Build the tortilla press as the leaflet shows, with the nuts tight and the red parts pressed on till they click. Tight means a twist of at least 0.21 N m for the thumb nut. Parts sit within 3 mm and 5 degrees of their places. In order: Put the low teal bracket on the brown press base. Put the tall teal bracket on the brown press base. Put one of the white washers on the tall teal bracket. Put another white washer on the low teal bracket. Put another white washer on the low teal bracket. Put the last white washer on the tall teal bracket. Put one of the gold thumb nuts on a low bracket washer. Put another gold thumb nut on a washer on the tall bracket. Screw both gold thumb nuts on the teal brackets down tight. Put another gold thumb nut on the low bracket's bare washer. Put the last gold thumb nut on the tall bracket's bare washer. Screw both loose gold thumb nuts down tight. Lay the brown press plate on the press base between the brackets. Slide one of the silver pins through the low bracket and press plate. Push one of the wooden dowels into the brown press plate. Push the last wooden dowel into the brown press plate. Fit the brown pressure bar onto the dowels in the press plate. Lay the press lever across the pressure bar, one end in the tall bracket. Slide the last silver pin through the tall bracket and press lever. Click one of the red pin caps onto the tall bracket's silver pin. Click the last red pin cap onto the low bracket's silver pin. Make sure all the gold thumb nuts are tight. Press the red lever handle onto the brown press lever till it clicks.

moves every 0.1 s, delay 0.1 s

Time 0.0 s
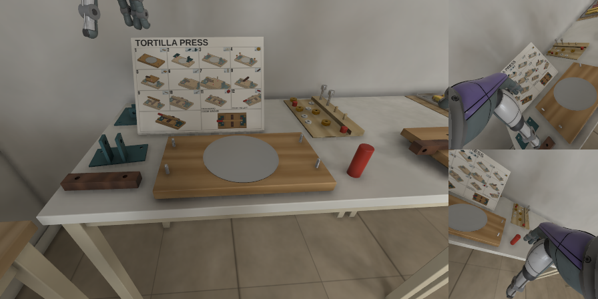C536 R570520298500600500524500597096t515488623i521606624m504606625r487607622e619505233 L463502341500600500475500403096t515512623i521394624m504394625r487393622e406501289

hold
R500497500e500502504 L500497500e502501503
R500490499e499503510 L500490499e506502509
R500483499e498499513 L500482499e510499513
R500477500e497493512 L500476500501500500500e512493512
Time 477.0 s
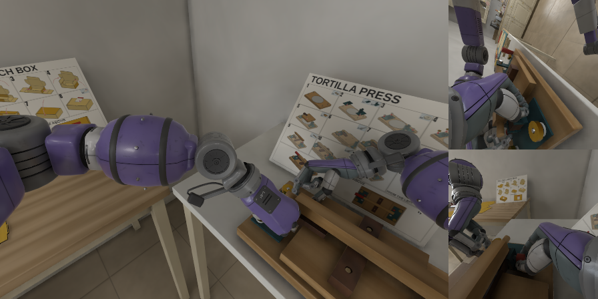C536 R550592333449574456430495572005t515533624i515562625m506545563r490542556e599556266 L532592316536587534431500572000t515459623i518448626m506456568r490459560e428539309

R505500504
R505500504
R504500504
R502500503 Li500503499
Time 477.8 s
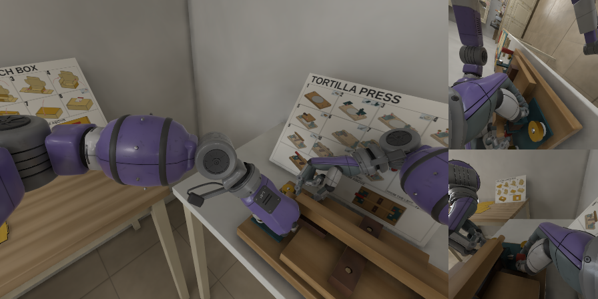C536 R552592336450575457430495572005t515533624i515562625m506545563r490543556e597555268 L532592316536587534431500572000t515459623i518448626m506456568r490459560e428539309

R498500498503499497500 L501500501
R498499498503499498500
R498500498502499498500
hold
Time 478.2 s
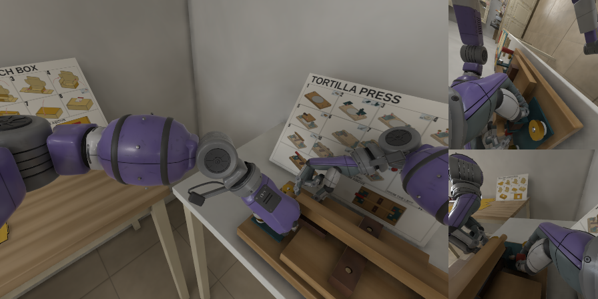C536 R551592335453578459429495570005t515533624i515562625m506545563r490543556e598555266 L532592316536587534431500572000t515459623i518448626m506456568r490459560e428539309

R499500499500500499500
R498500498
R497500498
R497500497
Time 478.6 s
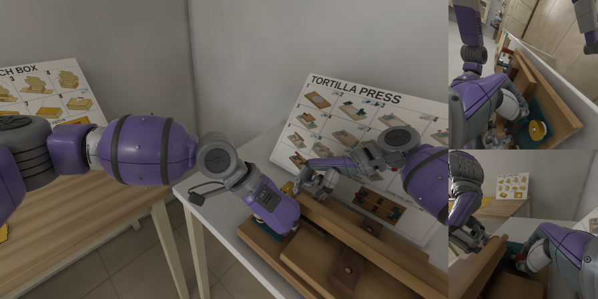C536 R550592334454579459429495570005t515533624i515562625m506545563r490543556e599555266 L532592316536587534431500572000t515459623i518448626m506456568r490459560e428539309

R498500497
R498500498
R498500498
R498501498t503512496 Lt500495498i501505498
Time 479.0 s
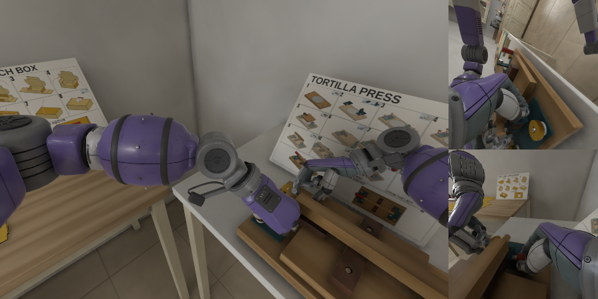C536 R550592333454579459429495570005t514533624i515562625m506545563r490543556e600555265 L532592316536587534431500572000t516459624i518448626m506456568r490459560e428539309

Lt500490496i502509496m500500499r500500499
Lt500489496i502510496m500500497r500499498
R499500499 Lt499493497i500506498r500499497
Lt499497499i499501500m500499498
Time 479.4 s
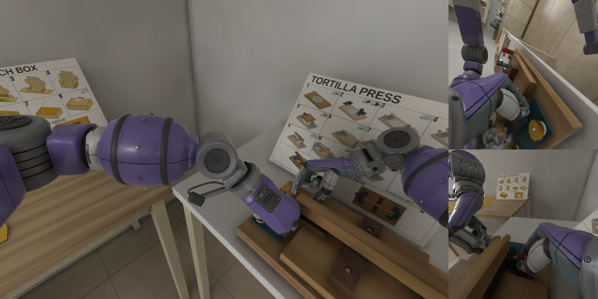C536 R549592333454579459429495570005t514534624i515562625m506545563r490543556e600555265 L532592316536587534431500572000t516459623i520449625m506456566r490458559e428539309

Rt504512497 Lm500499500r500500501
R501500501 Li499502499m500500502
R502501502 Lt499494497i500506497
R503500503 Lt499490496i501510496m500501500r500500499
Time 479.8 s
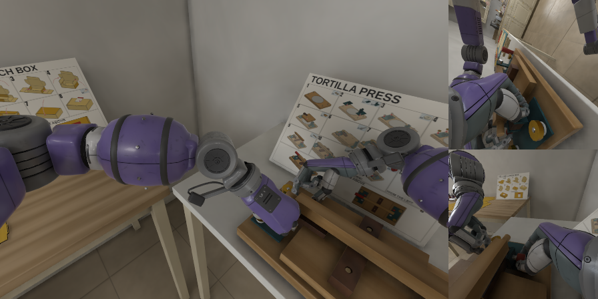C536 R550592333454579459429495570005t515533624i515562625m506545563r490543556e600555265 L532592316536587534431500572000t516459623i518448626m506456566r490458559e428539309

R504500503 Lt499497499i500502500m500500497r500499498
R504500504 Li500501500m500500499r500500499
R503500504 Lt500499499m500500501r500501501
Lr500501502
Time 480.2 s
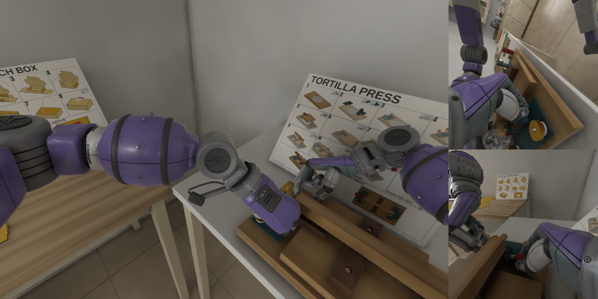C536 R551592335454579459429495570005t516533624i515562625m506545563r490543556e599555266 L533592316536587534431500572000t515459623i518448626m506456565r490458558e428539309

R501500501 Lm500500502
R501500500 Lr500500501
Lm500500501r500500501
L500500500t500496499
R499501499501500500500 Li500499500
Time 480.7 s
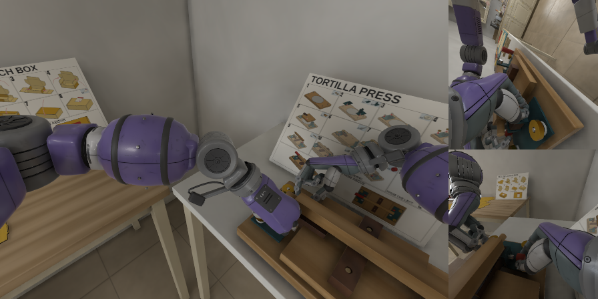C536 R552592335454579459429495570005t516533624i515562625m506545563r490543556e598555267 L533592316536587534431500572000t514461623i519450625m506456567r490458560e428539309

R499501498
R499501498
R499500498
R498500498t500512496
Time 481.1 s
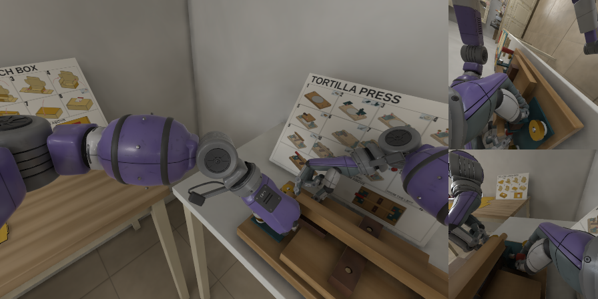C536 R551592335454579460429495570005t516533624i515562625m506545563r490543556e599555266 L533592316536587534431500572000t514461623i519450625m506456568r490458560e428539309

R498500498
R497500497 Lt500497499i500498500
R497500497
R498500498
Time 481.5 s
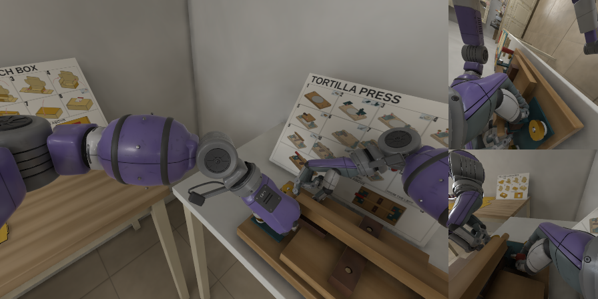C536 R550592334454579460429495570005t516533624i515562625m506545563r490543556e600556265 L533592316536587534431500572000t514461623i519450625m506456568r490458560e428539309

R498501498 Lt500496499i500500499
R498501498
Li500499500
R499500499 Li500499500
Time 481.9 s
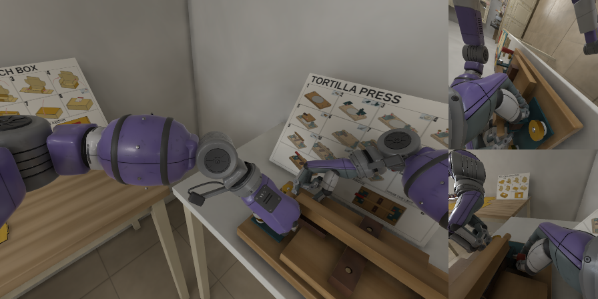C536 R550592333454579460429495570005t515534624i515562625m506545563r490543556e600556264 L532592316536587534431500572000t515461623i519451625m506456568r490458560e428539309

hold
hold
R498500498
R497500497
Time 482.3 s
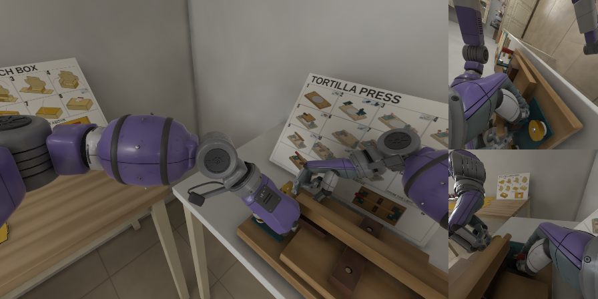C536 R549592333454579460429495570005t514534624i515562625m506545563r490543556e600556264 L532592316536587534431500572000t515461623i519451625m506456568r490458560e428539309

R497500497500499500500 Li500498500
R497500497t504511497i502487496 Lt499492497i501502498
R497500497 Lt500489496i502506497m500500499r500500498
Lt500494497i501501499m500500497r500499497
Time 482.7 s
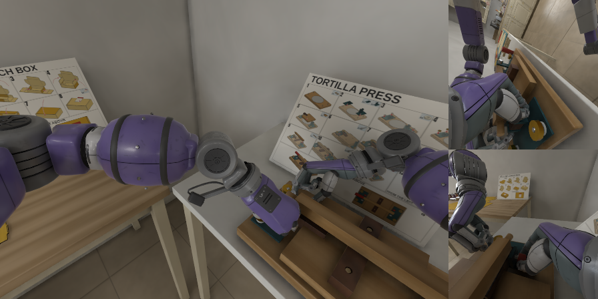C536 R549592332455579460428495570005t514534624i515562625m506545563r490543556e600556264 L532592316536587534431500572000t515461623i519451625m506456568r490458560e428539309

R499501500 Lt499498499i499497500
Lm500500499r500500501
Rt501509498i501491498 Li499497500m500500502
Rt500503499i500497499 Lt499497499r500501502
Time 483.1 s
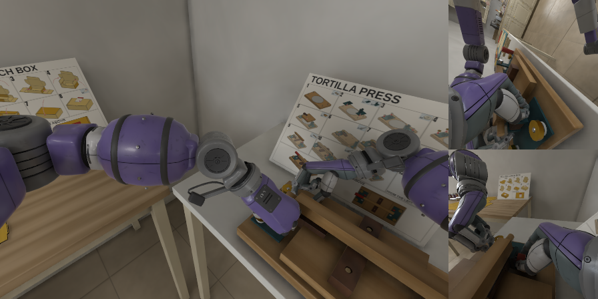C536 R548592332455579460428495570005t515533624i515562625m506545563r490543556e601556264 L532592316536587534431500572000t515461623i519450625m506456565r490458558e428539309

Rt500499500i500501500 Lm500500502
Rt500499500i500501500 Lt499493497i501501498
Rt500499500i500502500 Lt499497499i500498500
Rt500498500i500502500
Ri500502500 Lt499495498i500503499
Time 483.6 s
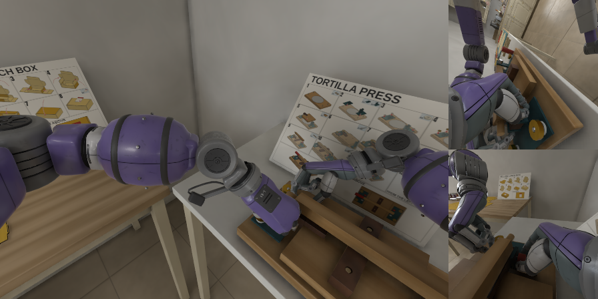C536 R548592332455579459428495570008t515531624i515564625m506545563r490543556e601556264 L532592316536587534431500572000t515460622i520449625m506456567r490459560e428539309

Rt501497500m500500501r500500501 Lt500491497i501508497m500500498r500499499
Rm500499505r500499505 Lm500500497r500499498
Rt500498500m500499506r500497506 Lr500499497
R501500501m500499508r500498507 Lt500495498i499502499m500500497
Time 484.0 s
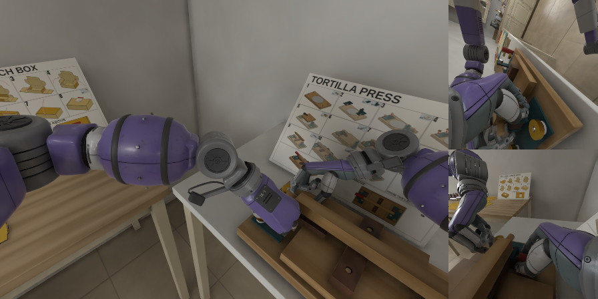C536 R548592332455579459428495570012t515528624i515566625m506545564r490542557e601556264 L532592316536587534431500572000t514460622i521450625m506456566r490458559e428539309

R504500504r500499505 Lt499499499i498498500m500499499
R507500507m500501503r500500504 Lt499509499i498492501m500500509r500502509
R508500508m500500502 Lt500506499i499496501m500501508r500502507
R507500507m500500502 Lt501499498i501504498m500500504r500501503
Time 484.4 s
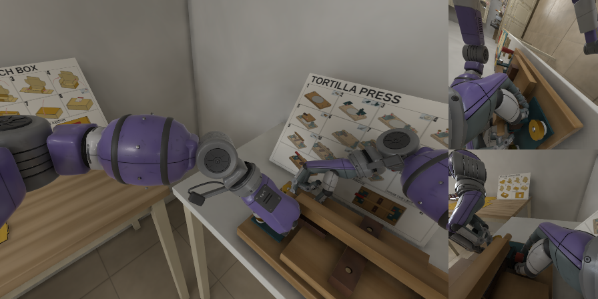C536 R550592333455579460428495570012t515528624i515566625m507544572r490540565e599556265 L533592316536587534431500572000t514461622i519447625m506456566r490458558e428539309

Lt502493498i501509497m500500497r500500497
Rm500500502 Lt501492499i500508497
Lm500500497r500500497
Lt500503502i498497501m500500497r500499497
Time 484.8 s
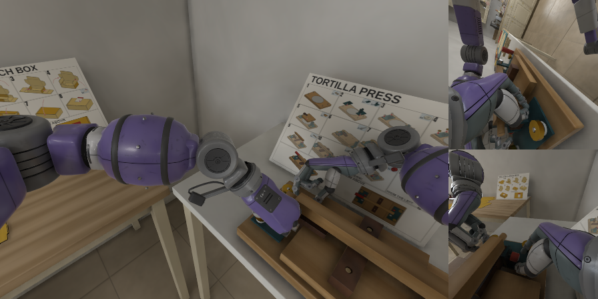C536 R551592335455579459428495570012t515528624i515566625m507543574r490540566e598555267 L533592316536587534431500572000t515461621i520451624m506456568r490459561e428539309

Lm500499498r500499498
Rt500501500 Lr500499500
Rt500505500i500496500 Lt500498500i500502500m500500501r500500502
Lt501493498i501507497m500500501r500500501
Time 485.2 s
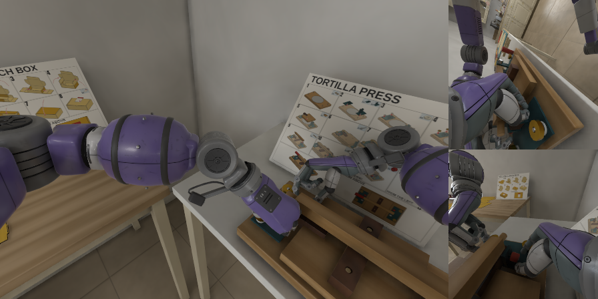C536 R551592335455579459428495570010t515529624i515565625m507543574r490540566e598555267 L533592316536587534431500572000t515463622i518448625m506456566r490458559e428539309

Rt500504500i500495500 Lt501492498i501508497m500500499r500499499
Rt500504500i500495500 Lt501494499i501506498m500500497r500499497
Rt500504500i501495500 Lt500501501i499498501m500499497
Rt500504500i501495500 Lm500500501r500501500
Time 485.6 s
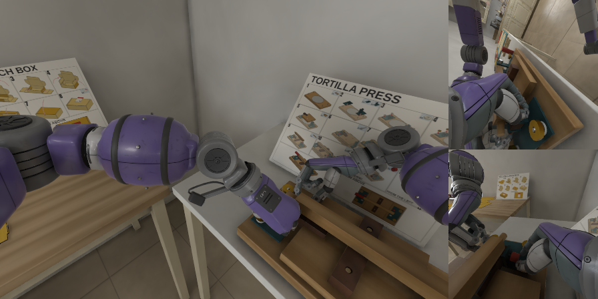C536 R551592335455579459428495570003t515534624i516560626m507543575r490540566e598555267 L533592316536587534431500572000t515461622i518450624m506456564r490457557e428539309

Rt500504500i501495500 Li499499500r500501502
Rt500504500i500495500 Lt501498499i501503499m500501504r500501503
Rt500505500i499500500 Lt501493498i501508497m500500501r500500501
Rt500505500i500501500 Li501508497m500500499r500499499
